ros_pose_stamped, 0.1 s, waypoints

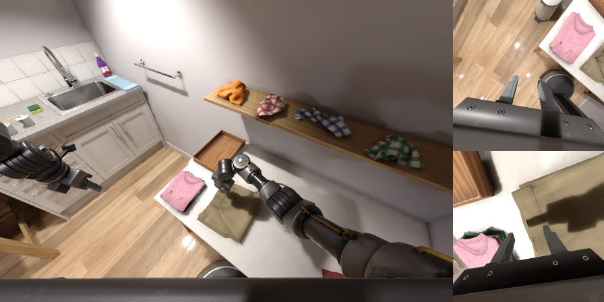R 536 31 853, 11 14 -98, -56 -81 -17, 59. L 396 489 1113, 17 -3 -99, -17 -99 0, 41. Base. Head 0 48. Camera 129 1 1608, 67 0 -74, 0 -100 0
right_pose: {position: {x: 0.5365, y: 0.0311, z: 0.8529}, orientation: {x: -0.950, y: 0.299, z: -0.031, w: 0.081}}
right_gripper: {position: 0.0589}
left_pose: {position: {x: 0.3961, y: 0.4893, z: 1.1134}, orientation: {x: 0.993, y: -0.084, z: 0.086, w: 0.007}}
left_gripper: {position: 0.0412}
base: {forward: 0.0000, left: 0.0000, turn_left: 0.000}
head: {pan: -0.001, tilt: 0.839}

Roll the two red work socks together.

right_pose: {position: {x: 0.5381, y: 0.0353, z: 0.8570}, orientation: {x: -0.950, y: 0.295, z: -0.034, w: 0.101}}
left_pose: {position: {x: 0.3959, y: 0.4889, z: 1.1136}, orientation: {x: 0.993, y: -0.080, z: 0.086, w: 0.006}}
base: {forward: 0.0000, left: 0.0000, turn_left: 0.001}
head: {pan: 0.001, tilt: 0.838}
